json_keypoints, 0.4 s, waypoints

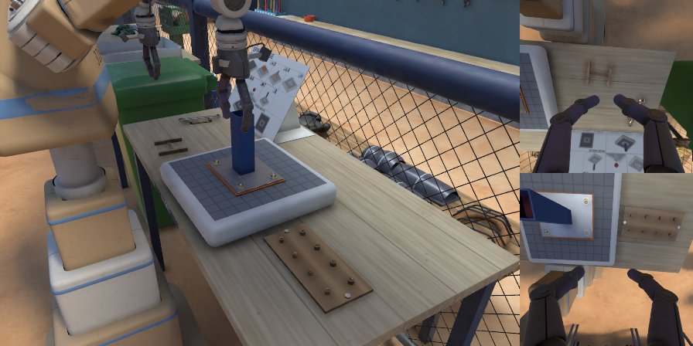R 325 -270 298, 1 1 -100, 5 -100 -1, 65, tips 0 -41 146, 0 40 147. L 291 303 260, 0 0 -100, -12 99 0, 20, tips 0 19 146, 0 -18 146. Base. Camera 21 -964 599, 40 77 -50, 89 -46 -1
{"right": {"points": [323.0, -271.2, 418.3, 322.5, -227.5, 298.8, 326.8, -312.1, 297.8], "thumb": [0.0, -41.2, 146.1], "index": [0.0, 40.2, 146.6]}, "left": {"points": [290.5, 302.9, 380.0, 288.4, 322.9, 260.0, 293.1, 282.7, 260.0], "thumb": [0.0, 19.1, 145.7], "index": [0.0, -18.0, 146.4]}, "base": [0.0, 0.0, 0.000]}

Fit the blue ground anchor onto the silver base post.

{"right": {"points": [323.4, -271.8, 417.8, 321.7, -229.3, 297.9, 326.1, -313.8, 297.8], "thumb": [0.0, -41.0, 146.1], "index": [0.0, 40.2, 146.7]}, "left": {"points": [290.8, 303.4, 379.8, 288.6, 323.4, 259.8, 293.3, 283.1, 259.9], "thumb": [0.0, 18.4, 145.6], "index": [0.0, -18.1, 146.4]}}
